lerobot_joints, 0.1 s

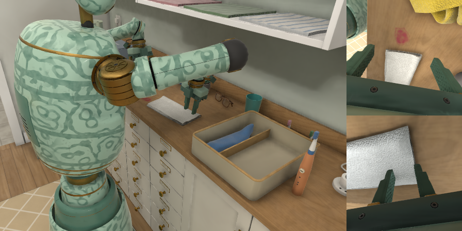R joints 115 26 -119 104 -96 67 45, 468 -79 57, -2 15 -99, 14 -98 -15, 35. L joints 65 59 -45 122 133 -122 14, 422 241 131, 0 -25 -97, 100 8 -2, 100. Torso joints 276. Base. Camera -200 -855 600, 52 70 -49, 81 -58 3
{"right_j1.pos": 114.6, "right_j2.pos": 25.8, "right_j3.pos": -119.0, "right_j4.pos": 104.3, "right_j5.pos": -96.3, "right_j6.pos": 67.5, "right_j7.pos": 44.8, "right_grip.pos": 32, "left_j1.pos": 65.4, "left_j2.pos": 58.8, "left_j3.pos": -45.3, "left_j4.pos": 122.0, "left_j5.pos": 132.7, "left_j6.pos": -122.3, "left_j7.pos": 13.8, "left_grip.pos": 91, "t1.pos": 276.2, "forward.pos": 0.0, "left.pos": 0.0, "turn_left.pos": 0.0}

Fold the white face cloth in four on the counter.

{"right_j1.pos": 114.2, "right_j2.pos": 25.7, "right_j3.pos": -119.1, "right_j4.pos": 104.3, "right_j5.pos": -96.6, "right_j6.pos": 67.1, "right_j7.pos": 45.0, "right_grip.pos": 32, "left_j1.pos": 65.4, "left_j2.pos": 58.8, "left_j3.pos": -45.4, "left_j4.pos": 122.0, "left_j5.pos": 132.7, "left_j6.pos": -122.3, "left_j7.pos": 13.8, "left_grip.pos": 91, "t1.pos": 276.2, "forward.pos": 0.0, "left.pos": 0.0, "turn_left.pos": 0.0}
